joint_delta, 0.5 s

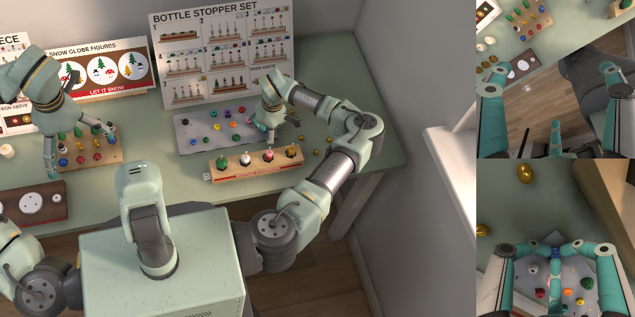R joints 76 55 -91 93 -126 92 81, 497 -354 10, 0 0 -100, -35 94 0, 15, tips 0 -16 132, 14 8 132, -13 7 132. L joints 119 38 -78 117 -103 131 -51, 351 152 375, 0 0 -100, 0 -100 0, 142, tips 0 82 147, 71 -41 147, -71 -41 147. Torso joints 350. Base. Camera -248 -54 1315, 45 -13 -88, -22 -98 3

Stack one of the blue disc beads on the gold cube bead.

R552541502566503559494486t500503498i494496496m505497497 L500500501501500500501500 B500500500
